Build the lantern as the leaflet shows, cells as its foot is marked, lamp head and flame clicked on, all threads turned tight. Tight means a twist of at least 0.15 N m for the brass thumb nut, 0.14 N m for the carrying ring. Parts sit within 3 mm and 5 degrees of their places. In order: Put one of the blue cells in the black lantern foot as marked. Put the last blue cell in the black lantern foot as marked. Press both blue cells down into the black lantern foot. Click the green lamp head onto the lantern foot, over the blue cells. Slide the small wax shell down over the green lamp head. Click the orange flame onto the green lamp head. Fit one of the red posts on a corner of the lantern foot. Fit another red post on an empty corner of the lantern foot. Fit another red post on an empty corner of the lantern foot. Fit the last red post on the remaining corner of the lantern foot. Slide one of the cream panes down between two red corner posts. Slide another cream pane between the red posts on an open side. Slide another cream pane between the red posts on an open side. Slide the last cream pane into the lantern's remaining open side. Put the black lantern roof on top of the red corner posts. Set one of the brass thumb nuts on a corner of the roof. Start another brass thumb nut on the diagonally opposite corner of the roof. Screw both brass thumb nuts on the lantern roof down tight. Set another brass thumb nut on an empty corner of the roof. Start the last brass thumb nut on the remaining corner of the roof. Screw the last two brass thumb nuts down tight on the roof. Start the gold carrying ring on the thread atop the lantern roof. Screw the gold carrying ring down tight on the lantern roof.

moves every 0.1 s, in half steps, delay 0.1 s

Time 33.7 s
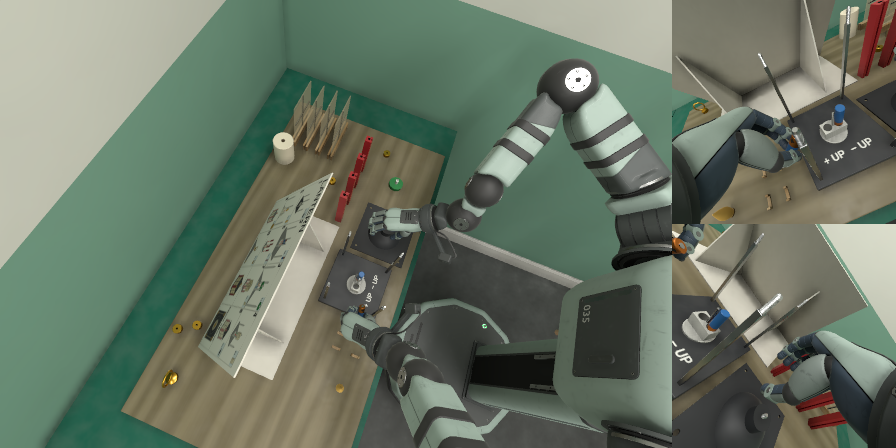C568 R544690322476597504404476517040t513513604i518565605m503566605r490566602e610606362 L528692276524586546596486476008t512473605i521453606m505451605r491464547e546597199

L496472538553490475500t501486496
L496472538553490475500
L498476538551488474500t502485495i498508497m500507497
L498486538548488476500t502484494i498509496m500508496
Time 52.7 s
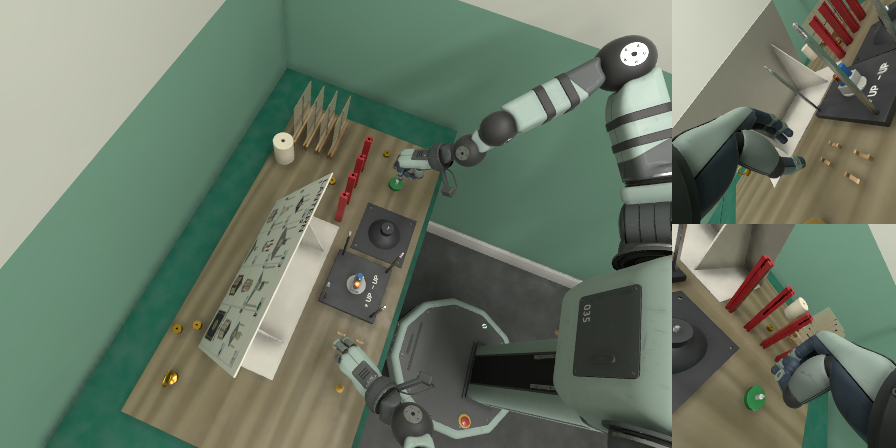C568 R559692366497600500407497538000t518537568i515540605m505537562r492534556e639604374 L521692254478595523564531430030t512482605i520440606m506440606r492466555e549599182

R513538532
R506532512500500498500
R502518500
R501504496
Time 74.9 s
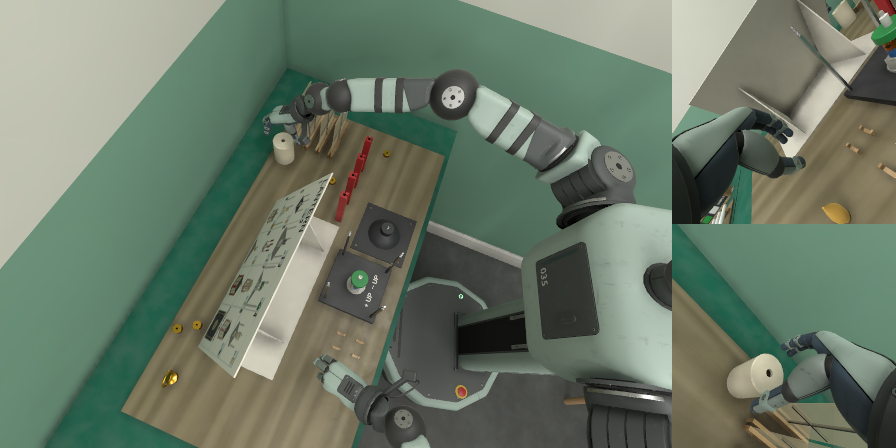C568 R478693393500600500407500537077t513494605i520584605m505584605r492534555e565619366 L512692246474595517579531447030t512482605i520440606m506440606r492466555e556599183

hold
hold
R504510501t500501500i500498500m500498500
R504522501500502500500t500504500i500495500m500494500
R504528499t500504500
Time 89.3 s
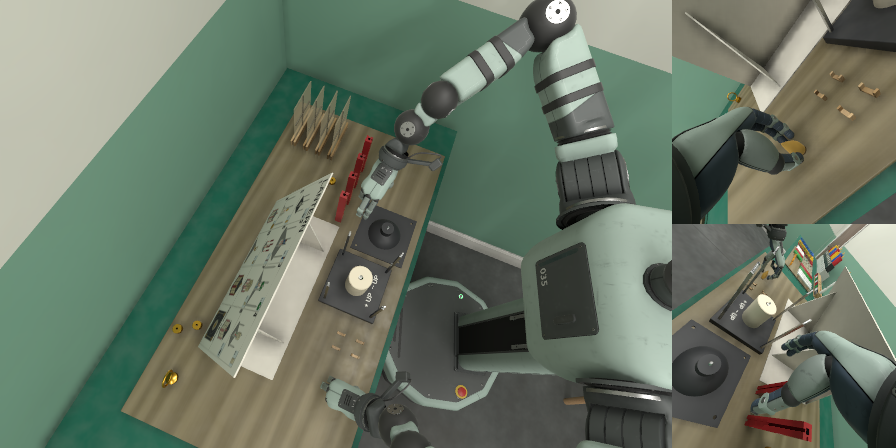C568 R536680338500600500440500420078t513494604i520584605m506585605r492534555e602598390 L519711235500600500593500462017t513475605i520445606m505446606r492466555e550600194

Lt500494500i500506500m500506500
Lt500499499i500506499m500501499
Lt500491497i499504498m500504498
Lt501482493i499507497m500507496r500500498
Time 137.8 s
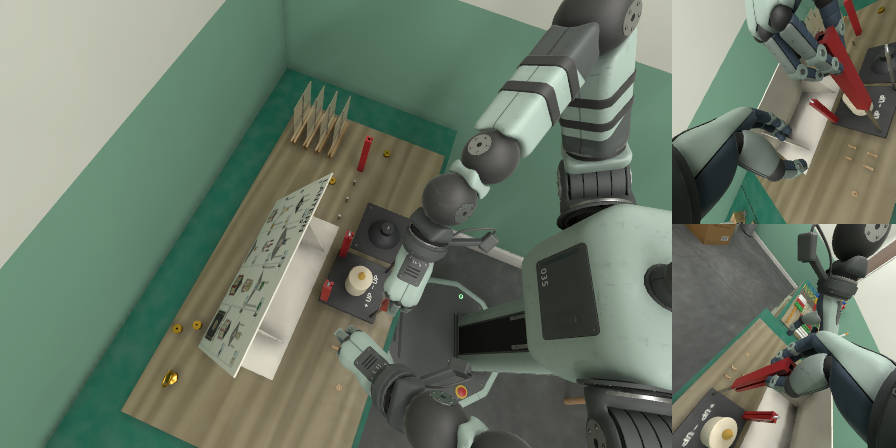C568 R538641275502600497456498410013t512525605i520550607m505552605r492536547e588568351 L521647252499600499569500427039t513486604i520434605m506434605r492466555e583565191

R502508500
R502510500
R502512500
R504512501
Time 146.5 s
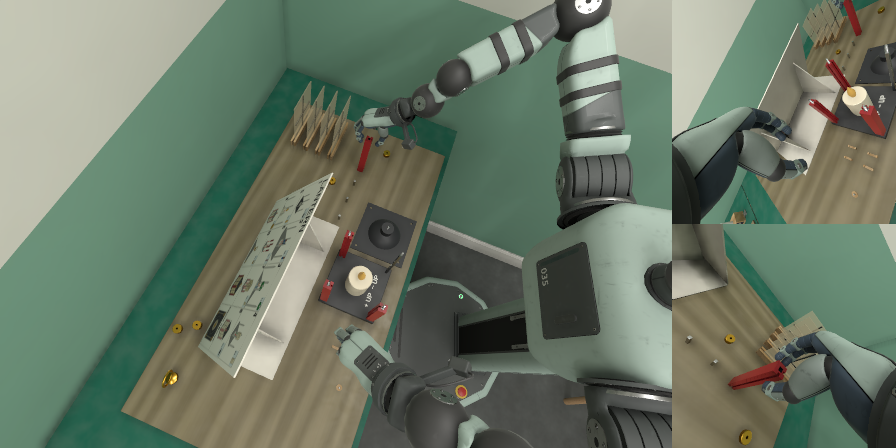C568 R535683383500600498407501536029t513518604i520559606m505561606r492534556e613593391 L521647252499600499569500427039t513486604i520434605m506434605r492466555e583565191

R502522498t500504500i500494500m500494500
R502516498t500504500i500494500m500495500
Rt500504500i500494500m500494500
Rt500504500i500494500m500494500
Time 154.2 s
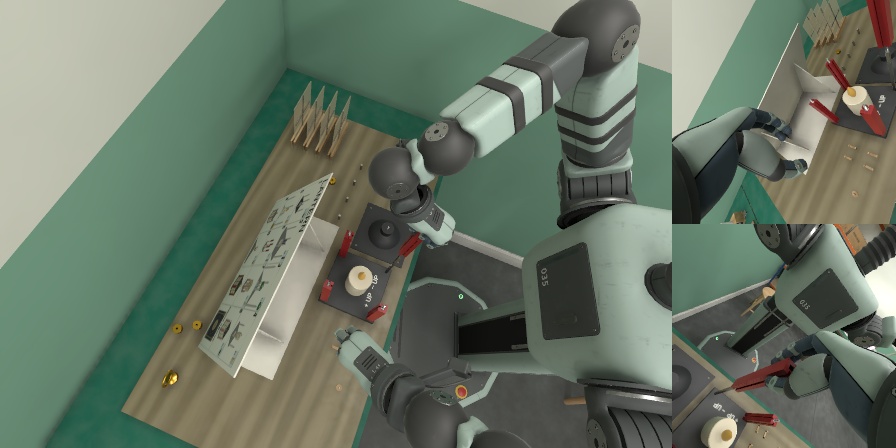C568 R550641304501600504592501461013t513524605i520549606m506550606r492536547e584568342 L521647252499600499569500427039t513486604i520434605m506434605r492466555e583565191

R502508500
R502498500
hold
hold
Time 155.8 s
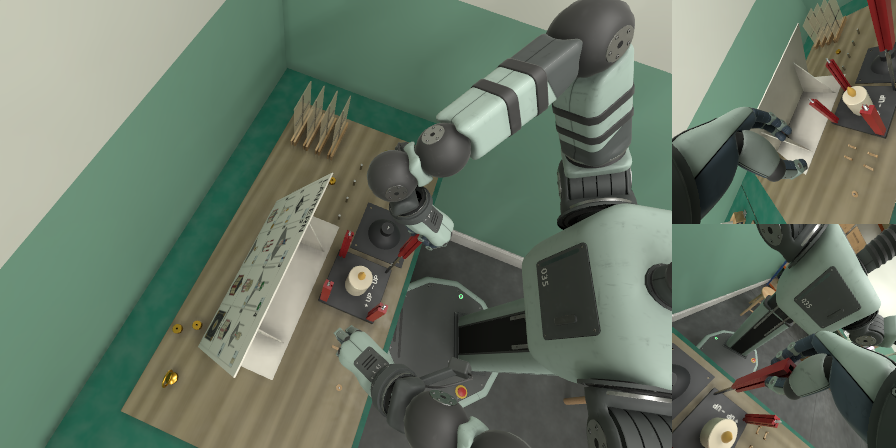C568 R551643304501600504592500461013t513524605i520549606m506550606r492536547e583569342 L521647252499600499569500427039t513486604i520434605m506434605r492466555e583565191

R504512501
R504510501
R503510503
R502510502
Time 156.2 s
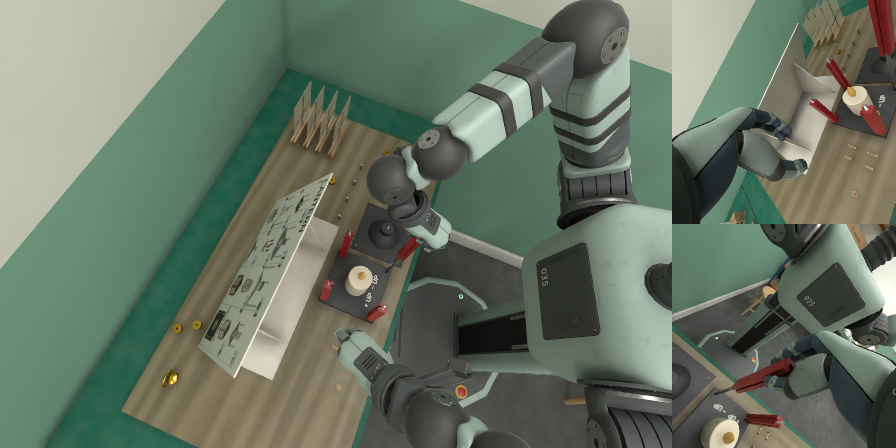C568 R551646304501600504592500461013t513524604i520549606m505550605r492536547e582569342 L521647252499600499569500427039t513486604i520434605m506434605r492466555e583565191

R502508500
hold
Rt501512497i498491497
hold
hold
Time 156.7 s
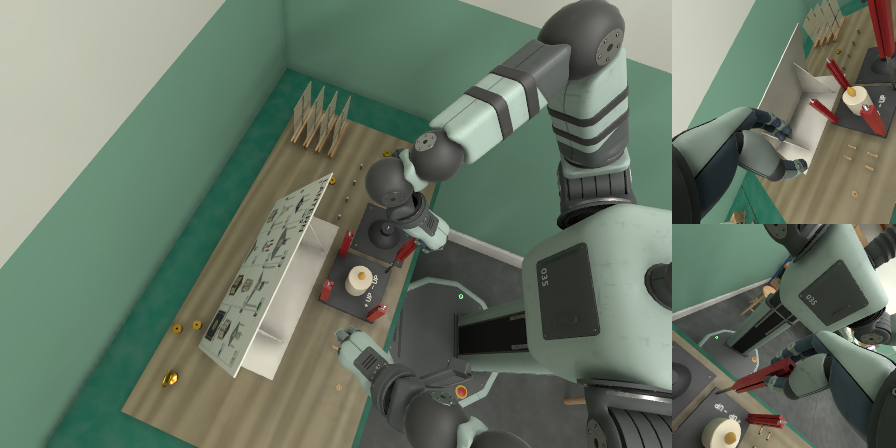C568 R551647304501600504592500461013t513524604i520549606m505550605r492536547e582570342 L521647252499600499569500427039t513486604i520434605m506434605r492466555e583565191

R502514500
R502532500
R502552500
R502564500
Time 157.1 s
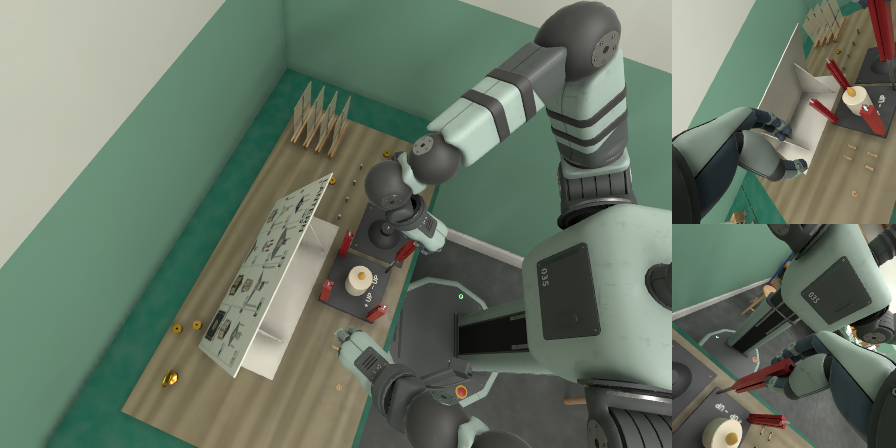C568 R551651304501600504592500461013t513524604i520549606m505550605r492536547e579572342 L521647252499600499569500427039t513486604i520434605m506434605r492466555e583565191

R504572501
R504578501
R502580500
R504578501
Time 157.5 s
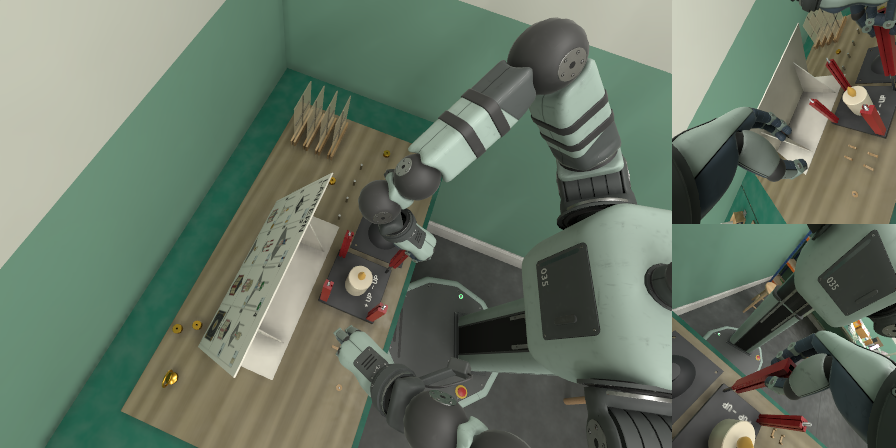C568 R550667304502600504592500461013t512523605i520549606m505550605r492536547e572579341 L521647252499600499569500427039t513486604i520434605m506434605r492466555e583565191

R504566501e468540495
R504554501e474536496
R504538501e480526496
R504522501e487518495
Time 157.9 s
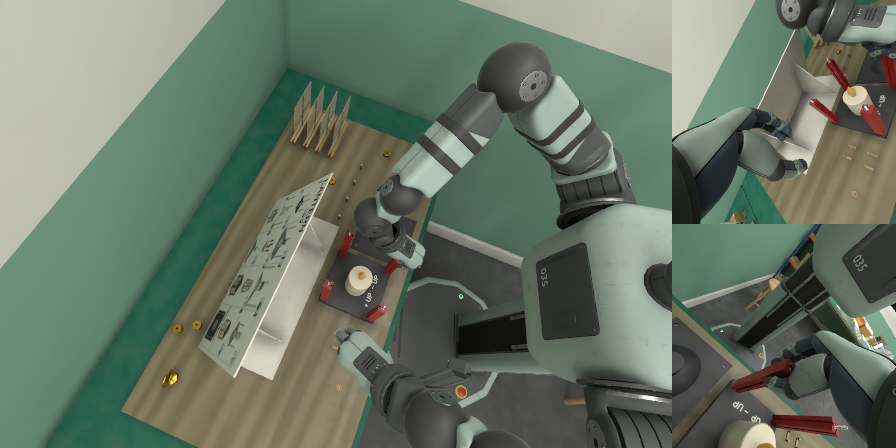C568 R550681304502600504592500461013t512523605i520549606m505550605r492536547e567586340 L521647252499600499569500427039t513486604i520434605m506434605r492466555e583565191

R502510500m500497499
hold
hold
hold
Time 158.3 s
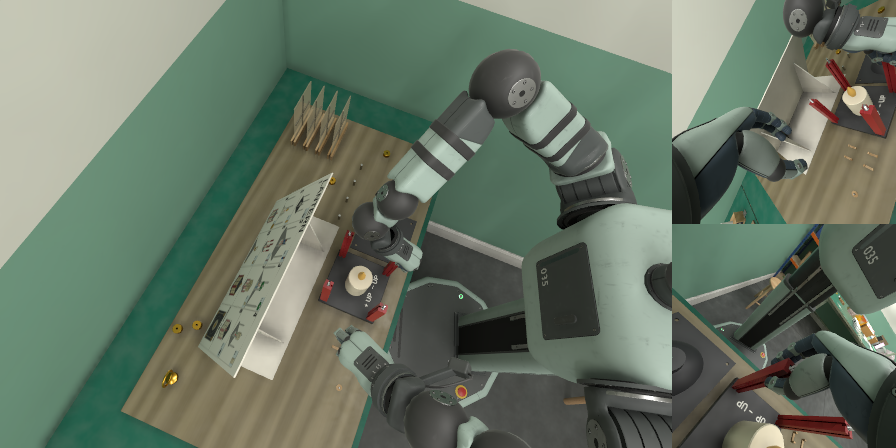C568 R550683304501600504592500461014t512523605i520549606m505550605r492536547e566587340 L521647252499600499569500427039t513486604i520434605m506434605r492466555e583565191

Rt501507499i500496499m500499500
Rt500499500i500499500m500499500
Ri500501500m500501500
hold
R502498500t500500499i499501500m500502500
Rt500499500i499502500
Rt500495500i499505500m500505500
Rt500493500i500510499m500509500r500499504
Rt500491500i501513499m500511500r500498506
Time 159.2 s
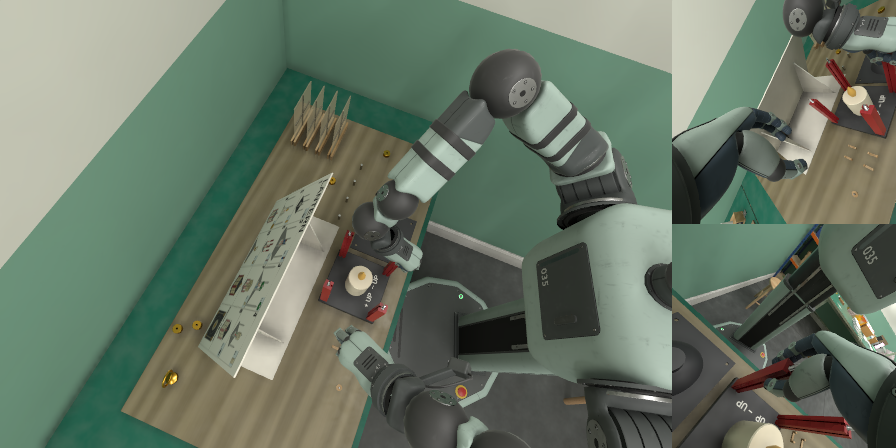C568 R550682304501600504592500461022t512519605i519553606m505554606r492536547e566586340 L521647252499600499569500427039t513486604i520434605m506434605r492466555e583565191

Rt500495500i501510499r500498507
Rt500498500
Rt501501500i500501500r500500503
hold
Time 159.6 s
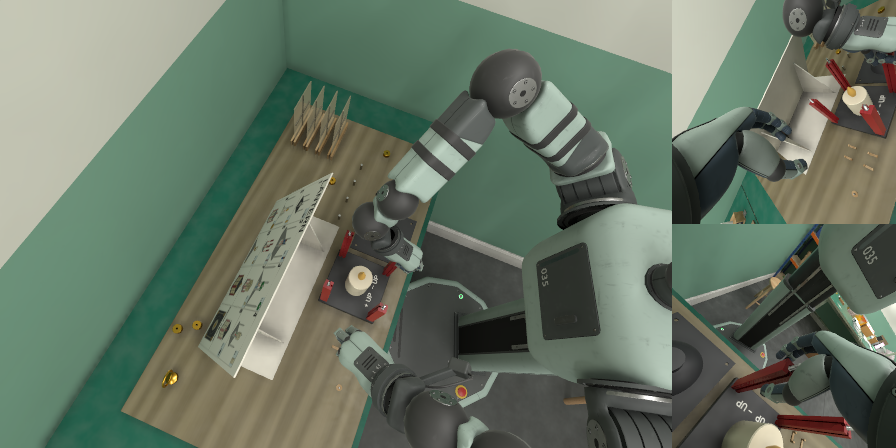C568 R550682304501600504592500461038t512513605i520565605m505563606r492534554e566586340 L521647252499600499569500427039t513486604i520434605m506434605r492466555e583565191

hold
Rt500501500
hold
R504494501
R504486501
R502474500
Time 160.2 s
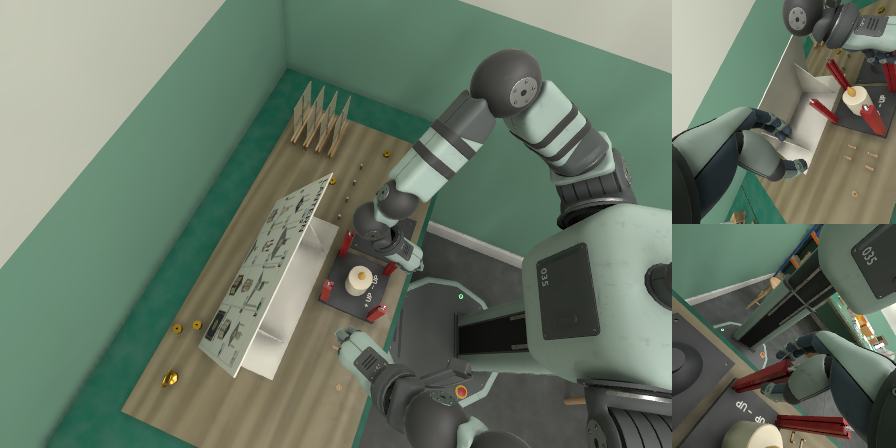C568 R551681304501600504592500461037t513514605i520564605m505564606r492534555e567586340 L521647252499600499569500427039t513486604i520434605m506434605r492466555e583565191

R502460500
R502446500
R503434503
R503434503
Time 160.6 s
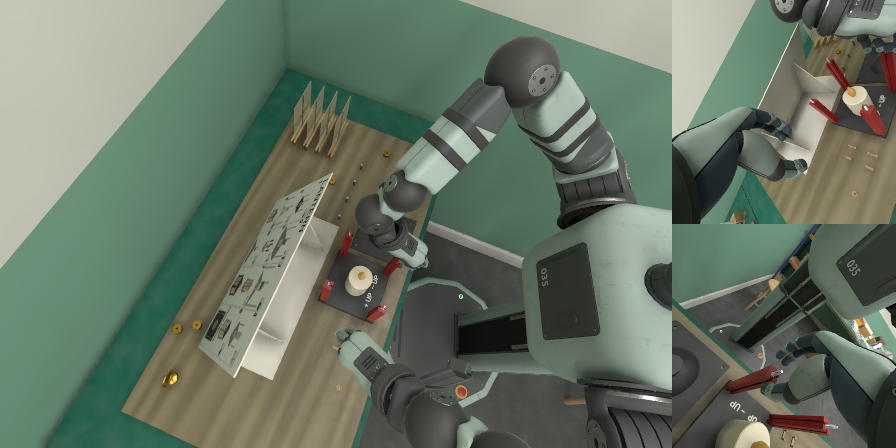C568 R550671304501600504592500461037t513514605i520564605m505564606r492534555e571580341 L521647252499600499569500427039t513486604i520434605m506434605r492466555e583565191

R502444500
R502462500
R502482500
hold
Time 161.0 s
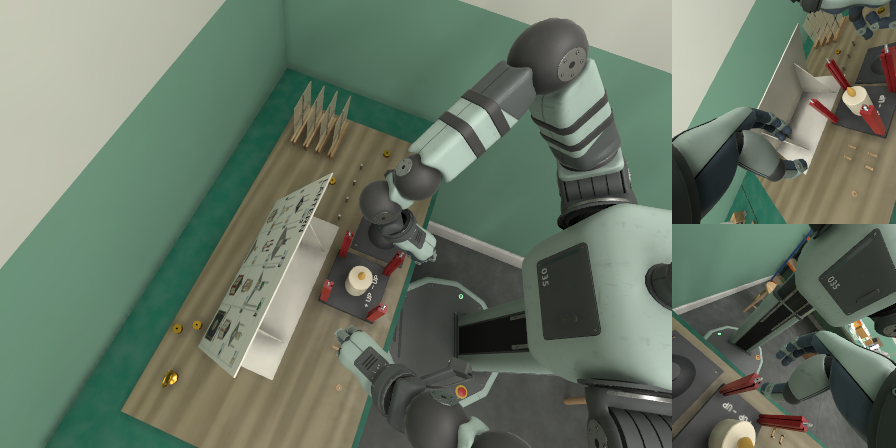C568 R551663304501600504592500461037t513514605i520564605m505564606r492534555e575576342 L521647252499600499569500427039t513486604i520434605m506434605r492466555e583565191

hold
hold
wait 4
R500500508500506500500t500504500i500496500m500496500
R498500516500512500500t500503500i500498500m500498500
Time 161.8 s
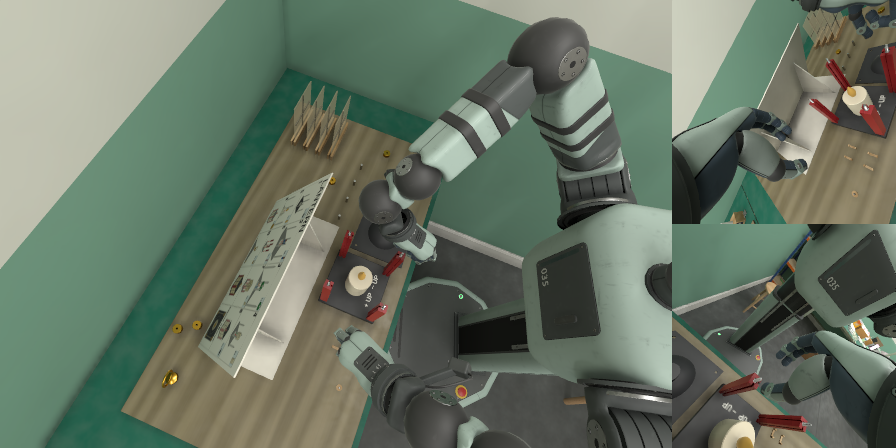C568 R550663304502600504592500460036t513515605i520563605m505563606r492534555e575576342 L521647252499600499569500427039t513486604i520434605m506434605r492466555e583565191

R495502530500522500500t500507499i500496499m500496499r500500499
R491502539500530502500t500502500i500498500m500498500r500500501
R487502550500542502500t500502500i500498500m500498500r500500501
R483502558500550502500t500505499i500497500m500496499r500500499
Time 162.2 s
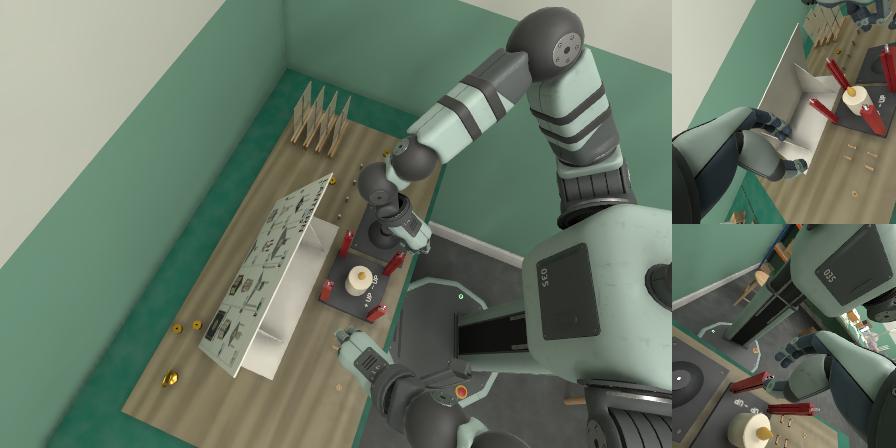C568 R548663311502600503581501442028t513519604i520560605m505559605r492534555e577578352 L521647252499600499569500427039t513486604i520434605m506434605r492466555e583565191

R482502564500556500500t500499500i500499500m500500499r499500500e525526581
R481502567500558500500t500499500i500501500m500501500e531528581
R481502567500558502500r500500501e539528574
R481504567502558502500i500501500e542526567
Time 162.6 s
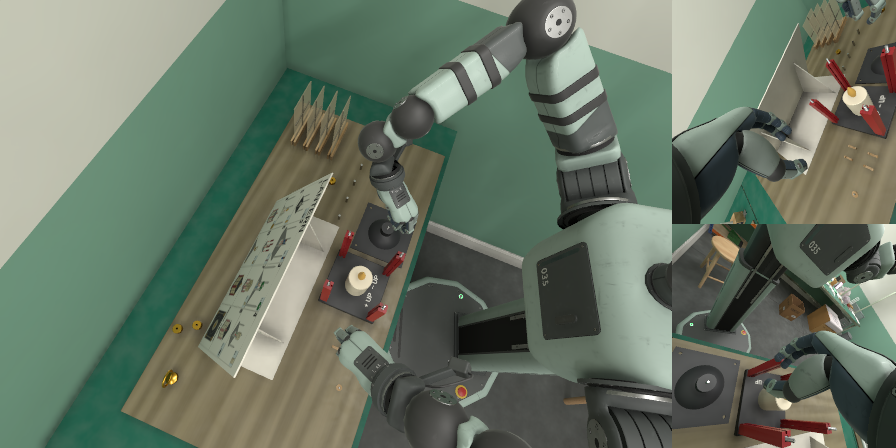C568 R544664325503600502551500414027t513520604i520560605m505559605r491534555e584583369 L521647252500600499569500427039t513486604i520434605m506434605r492466555e583565191

R481502567502558502500
R481502567502558502500
R481502565500558502500
R481502565500558502500
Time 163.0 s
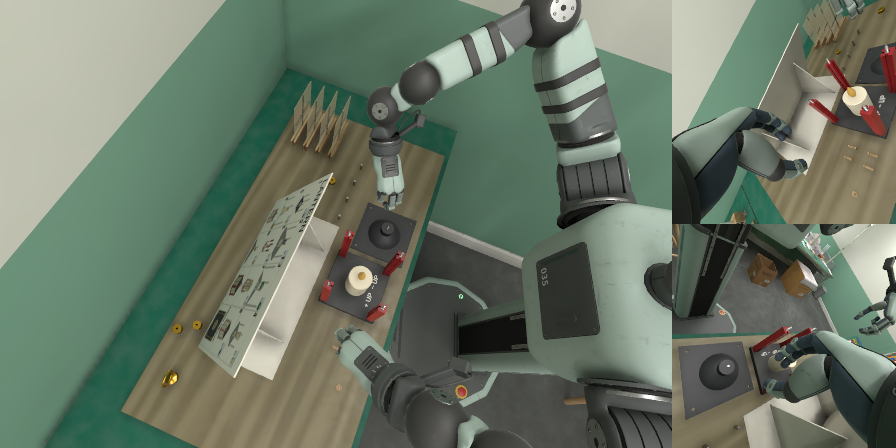C568 R540665339502600501511501401027t513519604i520560605m505559605r492534556e594588381 L521647252499600499569500427039t513486604i520434605m506434605r492466555e583565191

R481502565500558500500
R481502565502558500500
R479504565502558502500
R481502565502558502500
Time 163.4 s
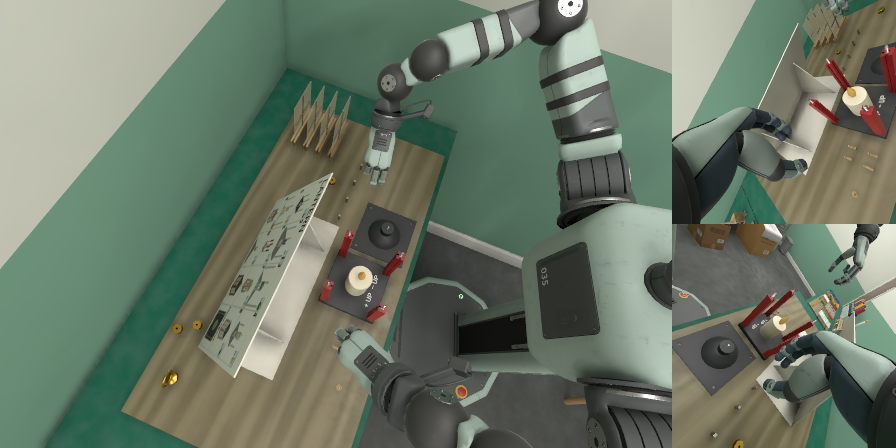C568 R535666353502600500469501405027t513519604i520560605m505559605r492534556e604593389 L521647252499600499569500427039t513486604i520434605m506434605r492466555e583565191

R481502565500560502500
R481502565500560502500e532530523
R481504565502558502500e528530521
R479502567502558500500
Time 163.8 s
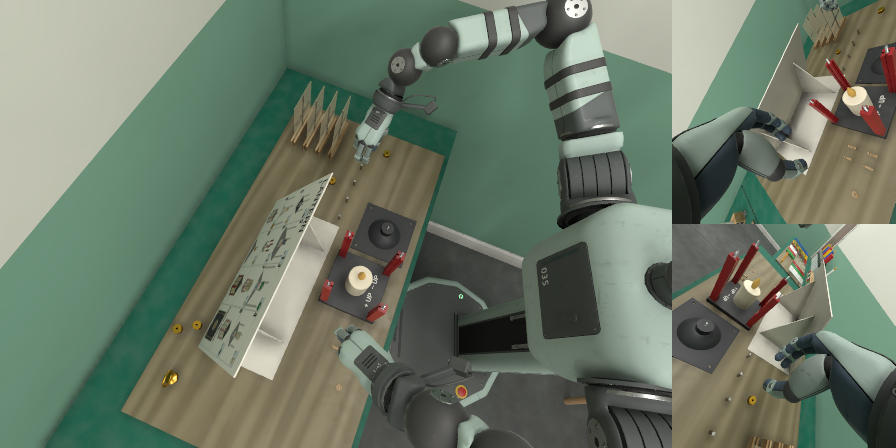C568 R531667367501600499432500427027t513519604i520560605m505559605r492534556e611599394 L521647252499600499569500427039t513486604i520434605m506434605r492466555e583565191

R479502565502558500500
R480502563500558502500
R481502565500558502500
R481502565502558502500
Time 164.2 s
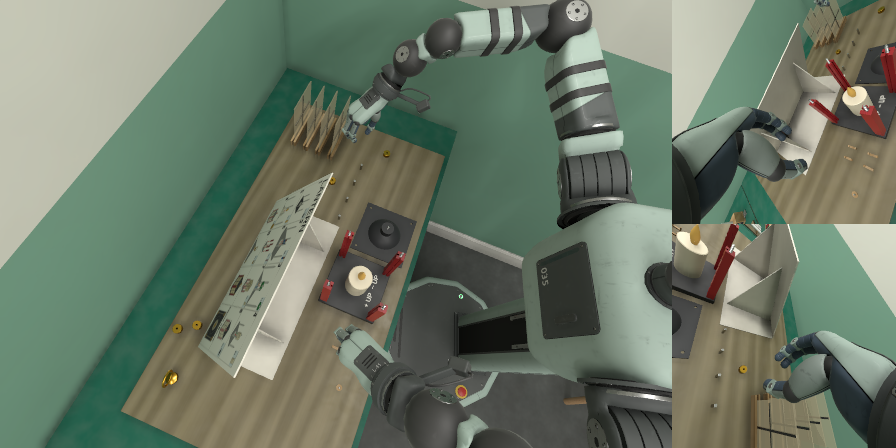C568 R526668381500600498408500461027t513519604i520560605m505559605r492534556e615603396 L521647252499600499569500427039t513486604i520434605m506434605r492466555e583565191

R481502565502560502500
R480502563502560502500
R480502563502558500500
R480500563502556500500
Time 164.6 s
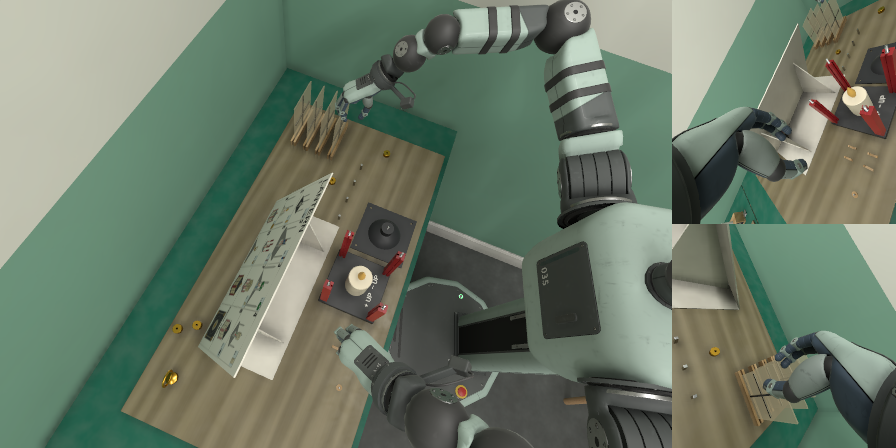C568 R522669395499600499400499503027t513519604i520560605m505559605r492534556e613602396 L521647252499600499569500427039t513486604i520434605m506434605r492466555e583565191

R483502558500552500500
R487504550500546502500
R491518533502532502500
R496532518502518500500
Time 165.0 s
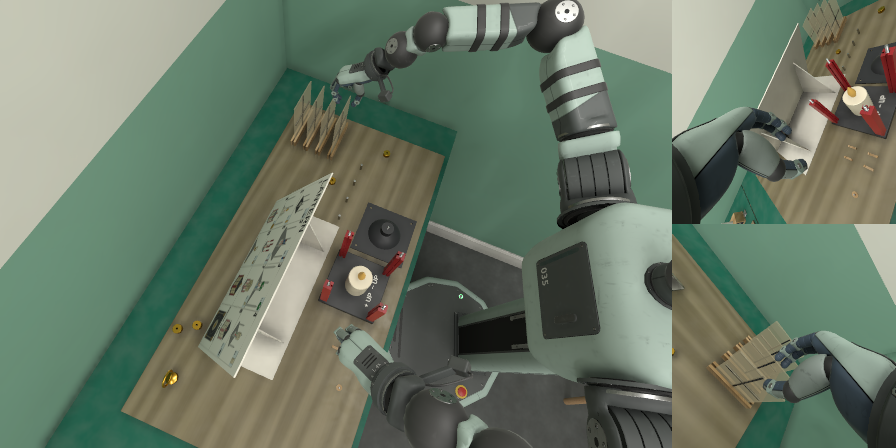C568 R518671406498600499406499535027t513519604i520560605m505559605r492534556e608601394 L521647252499600499569500427039t513486604i520434605m506434605r492466555e583565191

R499530506
R502518500
R503506497
hold
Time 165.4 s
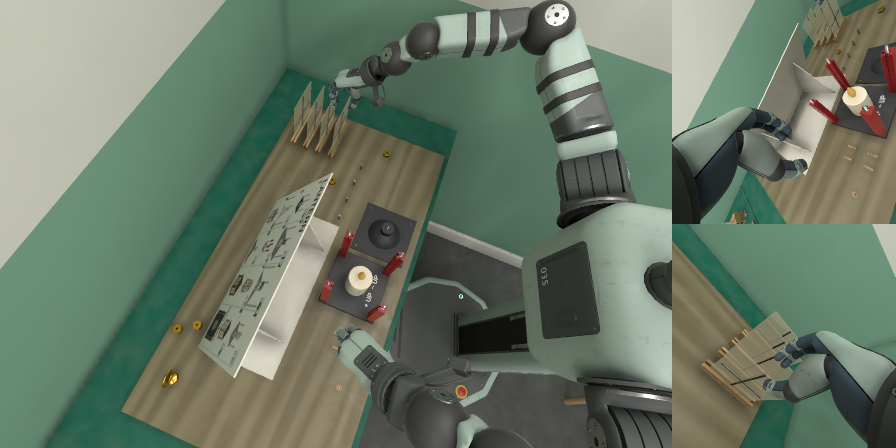C568 R518676407499600499407499538027t513519604i520560605m505559605r492534556e607603394 L521647252499600499569500427039t513486604i520434605m506434605r492466555e583565191

hold
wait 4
R501496496
R501496494
hold
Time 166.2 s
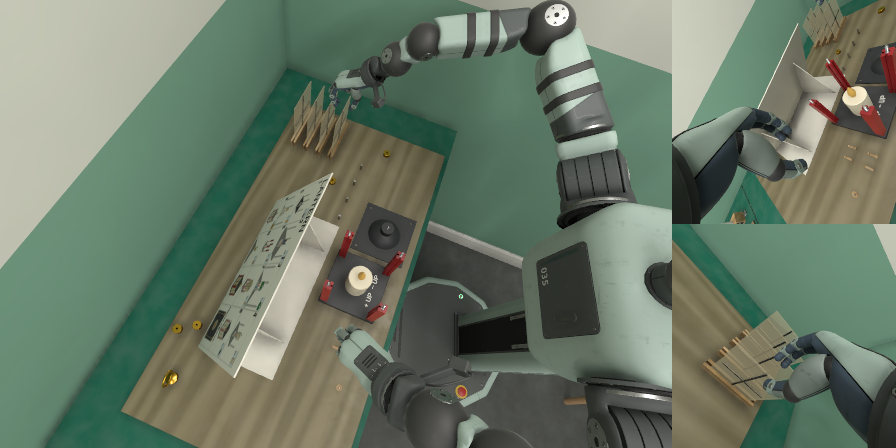C568 R518676407499600500407499538027t513519604i520560605m505559605r492534556e606603394 L521647252499600499569500427039t513486604i520434605m506434605r492466555e583565191

hold
hold
R502508498t500503500i500497500m500497500
R502520498500502502500t500504500i500495500m500495500
R502528498t500504500m500495500
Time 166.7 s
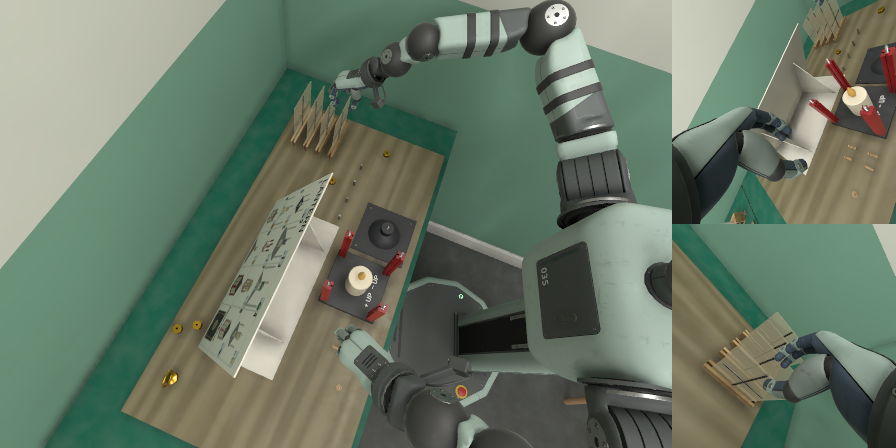C568 R518677407499600500407499538025t513521604i520558605m505558605r492534556e606603394 L521647252499600499569500427039t513486604i520434605m506434605r492466555e583565191

R502526498t500504500i500495500m500495500
R502522498t500503500i500495500m500495500
R502514498t500503500i500495500m500495500
R502508498t500503500i500495500m500495500
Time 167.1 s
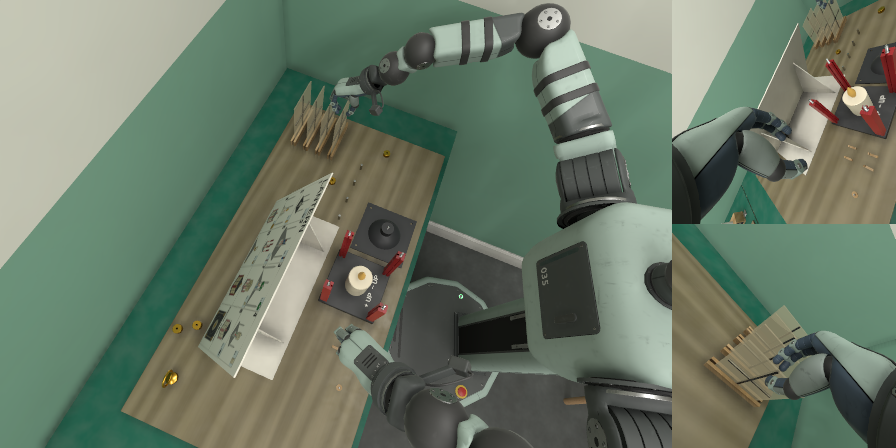C568 R518683407498600499408498539014t513525604i520552605m505552605r492534556e605605394 L521647252499600499569500427039t513486604i520434605m506434605r492466555e583565191

Rt500504500i500495500m500495500
Ri500495500m500495500
R501496496t500504500i500495500m500495500
Rt499504500i500495500m500495500
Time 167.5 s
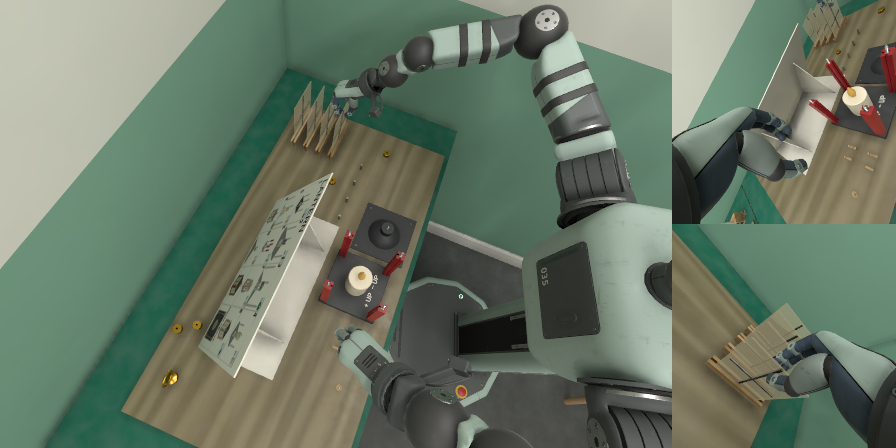C568 R518683407498600499408498539005t513529604i520546606m505546606r492534556e605606394 L521647252499600499569500427039t513486604i520434605m506434605r492466555e583565191

Rt499504500i500496500
Rt500507498i499495498m500496498
Rt503525488i496487494m499488492r500500498
R502498498t507539473i494480488m498480485
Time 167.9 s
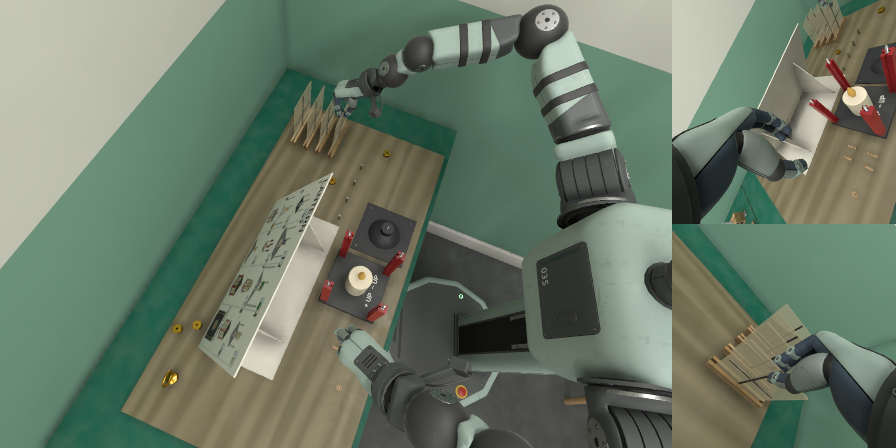C568 R518683407498600499408498539000t513531605i520543605m505543606r492534556e605605394 L521647252499600499569500427039t513486604i520434605m506434605r492466555e583565191

Rt508542468i495478485m498478483r500500497e500506502
Ri496476485
Rt508541469i494477486r500500498
R502496498r500500498
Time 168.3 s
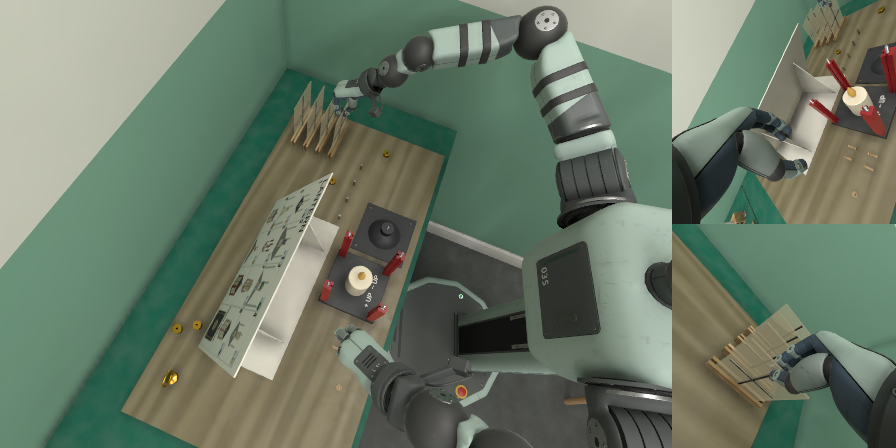C568 R518683407498600499408498539000t513533603i519542605m505542605r492534553e606606395 L521647252499600499569500427039t513486604i520434605m506434605r492466555e583565191

R503486497r500500498
R503470497
R503450497r500500498
R503432497
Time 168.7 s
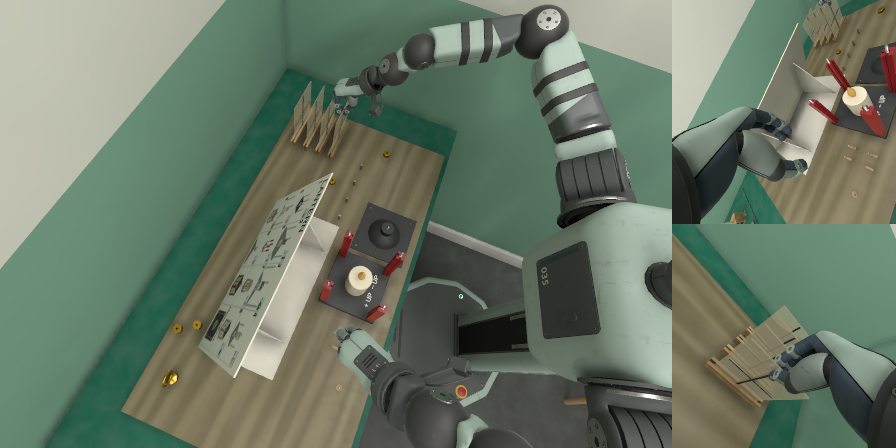C568 R518680407498600499408498539000t513533604i520542605m505542605r492534550e607604395 L521647252500600499569500427039t513486604i520434605m506434605r492466555e583565191

R507418485
R512412466r500501498
R521426433498500502500
R529444406497500503500
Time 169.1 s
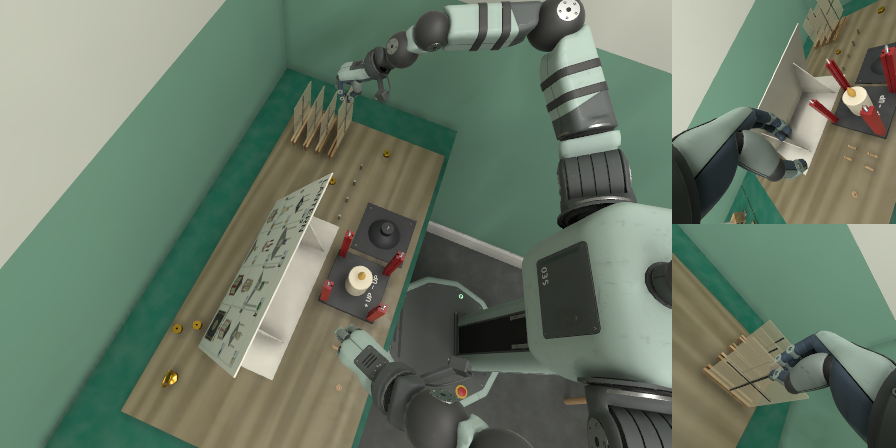C568 R519663402497600499408498538000t513534603i520542605m505542605r492534548e611598393 L521647252499600499569500427039t513486604i520434605m506434605r492466555e583565191

R534456393497500505500
R535458389497500505500r500501499e512482494
R535460389495500503500
R533458390495500503500
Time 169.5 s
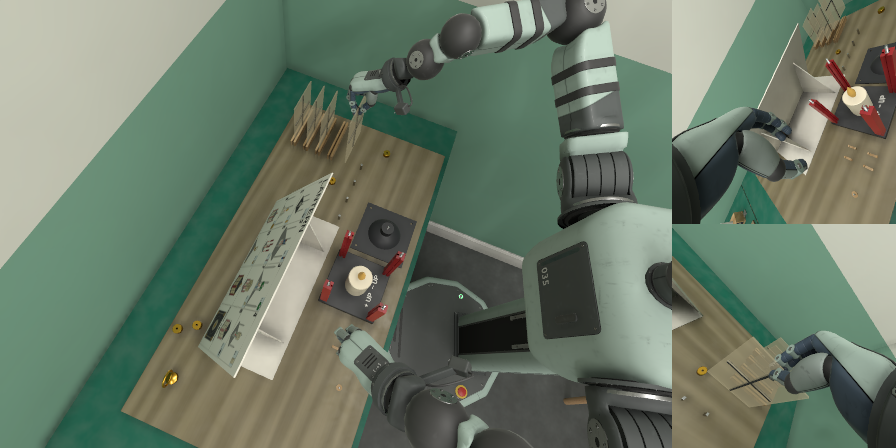C568 R526654380494600497408495539000t513534603i520542605m505542605r492535547e614594392 L521647252499600499569500427039t513486604i520434605m506434605r492466555e583565191

R533458390495500503500
R531458390495500505500
R519456389495500505500
R502454390495500505500
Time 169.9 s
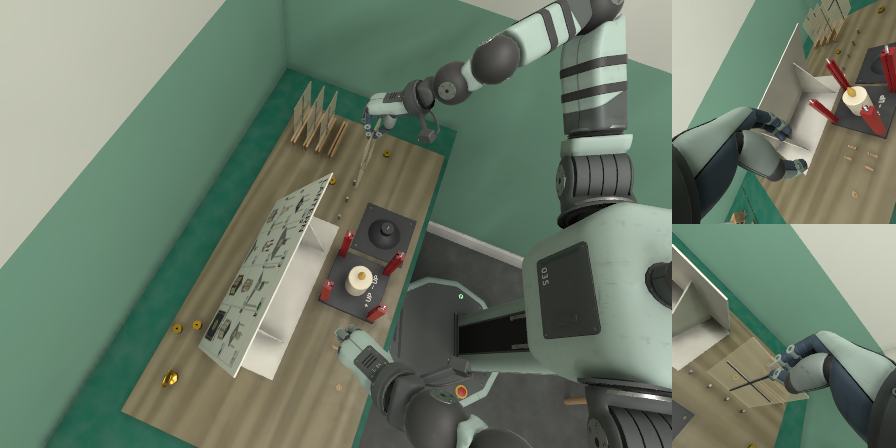C568 R532646358490599494408493539000t513534603i520542605m505542605r492536547e612582385 L521647252499600499569500427039t513486604i520434605m506434605r492466555e583565191

R483454392495500505500
R469454393493500505500
R462452393493500505500e450456421
R462452395495500505500
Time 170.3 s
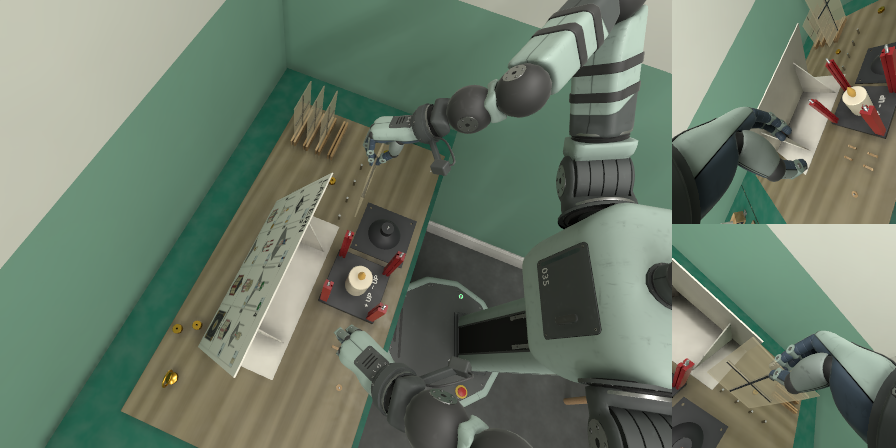C568 R527636335487599490408492539000t513534603i520542605m505542605r492536547e603570369 L521647252499600499569500427039t513486604i520434605m506434605r492466555e583565191

R463452398495500505500
R465456398495500505500
R469470409495500505500
R475492427495500505500
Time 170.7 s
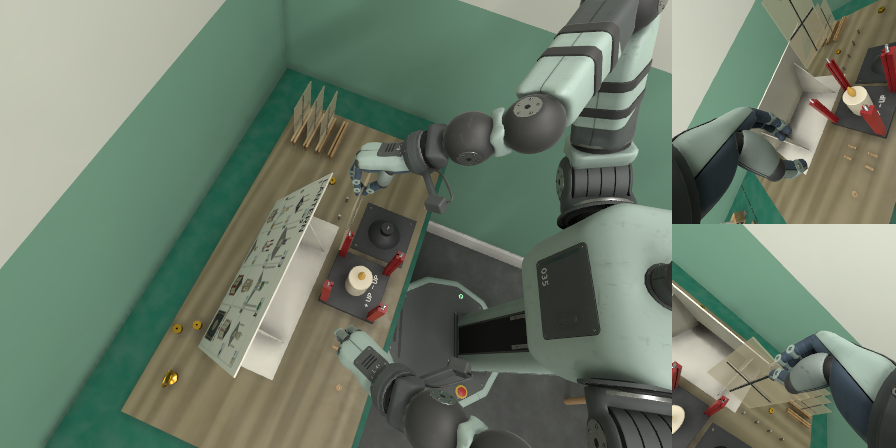C568 R519627314484598487409490540000t513534603i520542605m505542605r492536547e595564352 L521647252499600499569500427039t513486604i520434605m506434605r492466555e583565191

R486520460
R496536489
R501534504
R503520505
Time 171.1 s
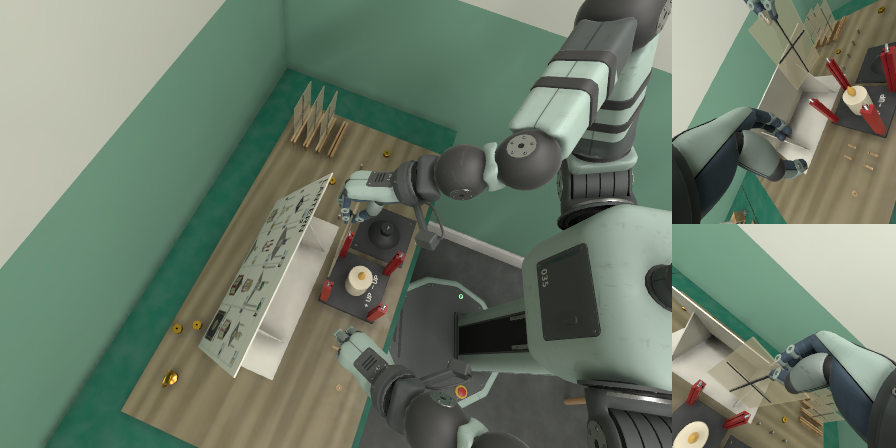C568 R516631306482597486409489540000t513534603i520542605m505542605r492536547e591565347 L521647252499600499569500427039t513486604i520434605m506434605r492466555e583565191

hold
hold
hold
hold
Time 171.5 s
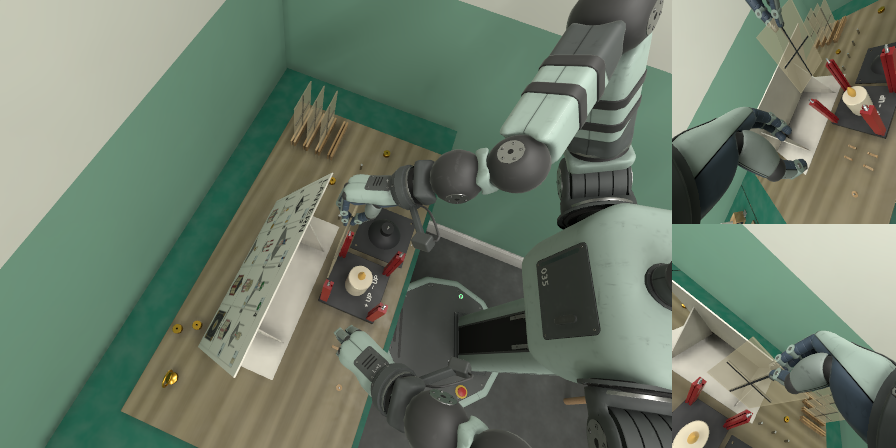C568 R516633307482597485409489540000t513534603i520542605m505542605r492536547e590565348 L521647252499600499569500427039t513486604i520434605m506434605r492466555e583565191

hold
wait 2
R503500503
R503500505t507540470
hold
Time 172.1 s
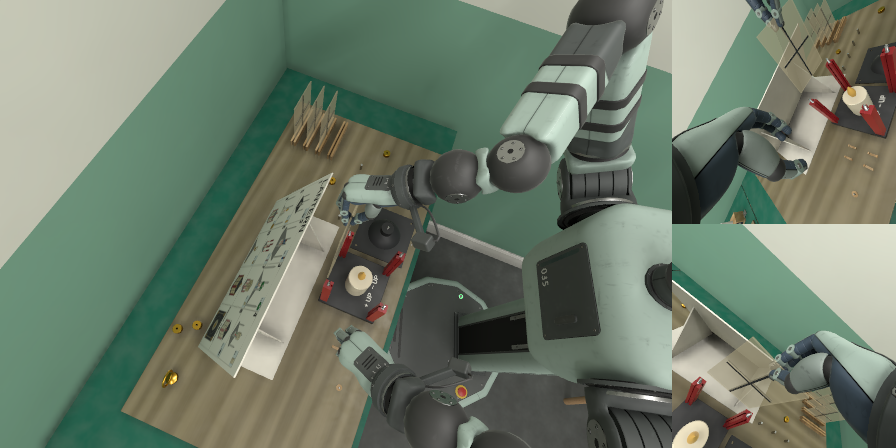C568 R516633307482597485409489540000t513534603i520542605m505542605r492536547e590565348 L521647252499600499569500427039t513486604i520434605m506434605r492466555e583565191

hold
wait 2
R502500498
R502502498
R502506500
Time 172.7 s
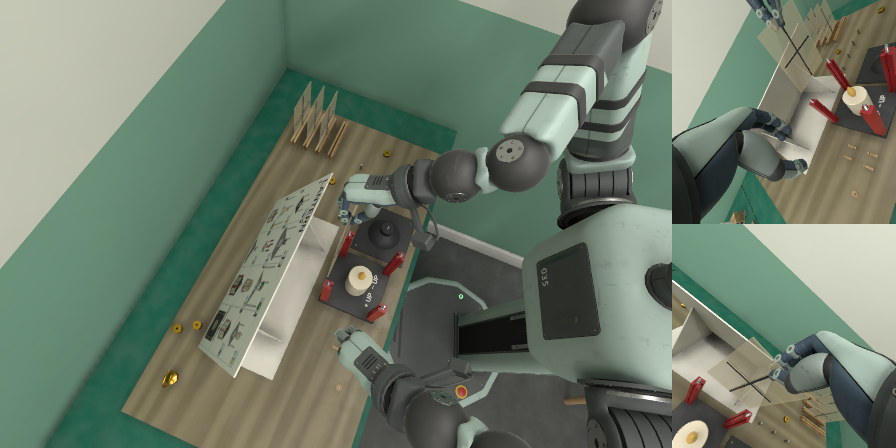C568 R516634307482597485409489540000t513534603i520542605m505542605r492536547e590565348 L521647252499600499569500427039t513486604i520434605m506434605r492466555e583565191

R504510501
R504512501
R504510501
R502510500
